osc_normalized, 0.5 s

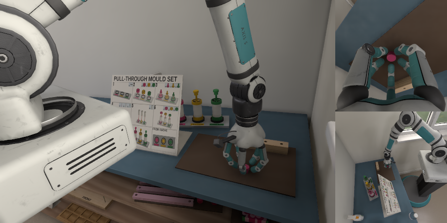R 504 -141 36, 0 0 -100, 97 25 0, 37, tips 0 -26 146, 25 -8 146, 15 21 147, -16 22 146, -25 -8 146. Base. Camera -2 -375 495, 61 67 -42, 68 -72 -13

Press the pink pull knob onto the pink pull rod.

[-0.002, -0.002, -0.039, 0.000, 0.000, 0.000, 0.59, 0.000, 0.018, 0.000, -0.014, 0.007, -0.001, -0.018, -0.018, 0.002, 0.011, -0.013, 0.002, 0.015, 0.007, 0.002, 0.000, 0.000, 0.000]
